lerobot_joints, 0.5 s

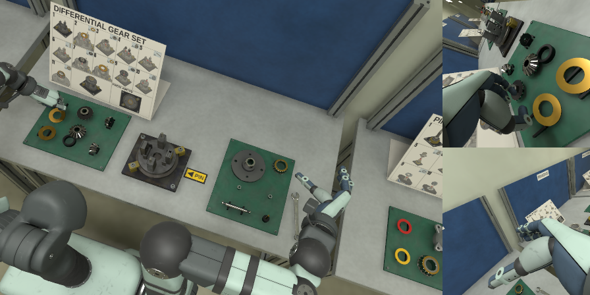R joints 170 -11 -92 107 -80 -6 74, 384 -425 1380, 83 44 -36, 47 -88 0, 81, tips 13 -10 103, 18 89 104, 3 90 105, -11 90 102. L joints 126 54 22 72 19 -59 -135, 523 396 930, 19 0 -98, -8 100 -2, 13, tips 14 -21 91, 14 -58 91, 5 -37 62, -9 -34 55. Torso joints 715. Base. Camera 33 -221 2039, 45 2 -89, 31 -94 13
{"right_j1.pos": 169.8, "right_j2.pos": -11.5, "right_j3.pos": -91.5, "right_j4.pos": 107.2, "right_j5.pos": -80.4, "right_j6.pos": -5.8, "right_j7.pos": 73.6, "right_grip.pos": 100, "right_thumb_x.pos": 12.5, "right_thumb_y.pos": -10.3, "right_thumb_z.pos": 103.3, "right_index_x.pos": 17.8, "right_index_y.pos": 89.0, "right_index_z.pos": 104.3, "right_middle_x.pos": 3.3, "right_middle_y.pos": 89.6, "right_middle_z.pos": 105.3, "right_ring_x.pos": -10.6, "right_ring_y.pos": 89.9, "right_ring_z.pos": 102.2, "left_j1.pos": 126.0, "left_j2.pos": 53.6, "left_j3.pos": 22.2, "left_j4.pos": 71.8, "left_j5.pos": 19.3, "left_j6.pos": -58.8, "left_j7.pos": -134.9, "left_grip.pos": 17, "left_thumb_x.pos": 14.4, "left_thumb_y.pos": -21.2, "left_thumb_z.pos": 90.8, "left_index_x.pos": 14.1, "left_index_y.pos": -57.9, "left_index_z.pos": 91.4, "left_middle_x.pos": 5.0, "left_middle_y.pos": -36.6, "left_middle_z.pos": 62.0, "left_ring_x.pos": -8.6, "left_ring_y.pos": -33.8, "left_ring_z.pos": 55.2, "t1.pos": 714.7, "forward.pos": 0.0, "left.pos": 0.0, "turn_left.pos": 0.0}

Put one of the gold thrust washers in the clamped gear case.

{"right_j1.pos": 169.9, "right_j2.pos": -11.4, "right_j3.pos": -91.6, "right_j4.pos": 107.2, "right_j5.pos": -80.4, "right_j6.pos": -5.9, "right_j7.pos": 73.5, "right_grip.pos": 100, "right_thumb_x.pos": 12.5, "right_thumb_y.pos": -10.3, "right_thumb_z.pos": 103.3, "right_index_x.pos": 17.8, "right_index_y.pos": 89.0, "right_index_z.pos": 104.3, "right_middle_x.pos": 3.3, "right_middle_y.pos": 89.6, "right_middle_z.pos": 105.3, "right_ring_x.pos": -10.6, "right_ring_y.pos": 89.9, "right_ring_z.pos": 102.2, "left_j1.pos": 113.3, "left_j2.pos": 49.4, "left_j3.pos": 21.9, "left_j4.pos": 54.6, "left_j5.pos": 10.9, "left_j6.pos": -73.3, "left_j7.pos": -141.3, "left_grip.pos": 16, "left_thumb_x.pos": 14.4, "left_thumb_y.pos": -21.4, "left_thumb_z.pos": 91.0, "left_index_x.pos": 14.0, "left_index_y.pos": -57.9, "left_index_z.pos": 91.3, "left_middle_x.pos": 4.9, "left_middle_y.pos": -36.6, "left_middle_z.pos": 62.1, "left_ring_x.pos": -8.6, "left_ring_y.pos": -33.8, "left_ring_z.pos": 54.6, "t1.pos": 714.7, "forward.pos": -0.1, "left.pos": 0.2, "turn_left.pos": 0.0}
